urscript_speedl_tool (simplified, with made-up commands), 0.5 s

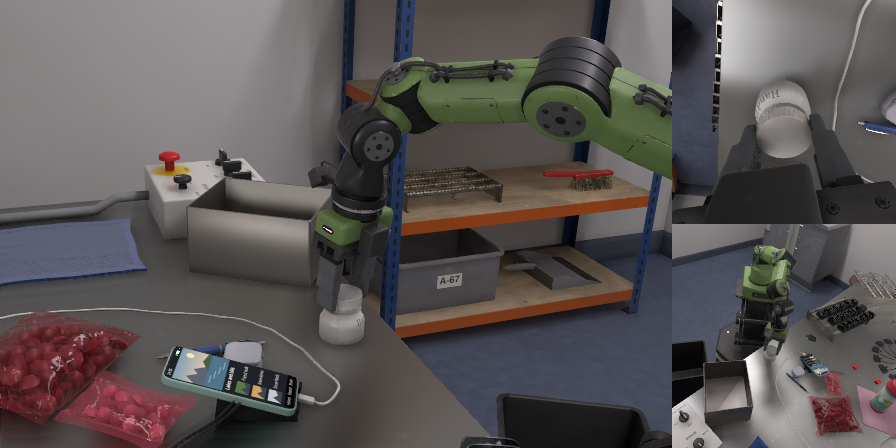R 22 455 947, -11 99 11, -70 0 -71, 49. Camera 1271, 1 35 94, 100 -3 0

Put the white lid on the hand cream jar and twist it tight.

speedl(in_tool([0.040, 0.007, 0.013, 0.14, 0.00, 0.98]), a=5)
rq_move(149)
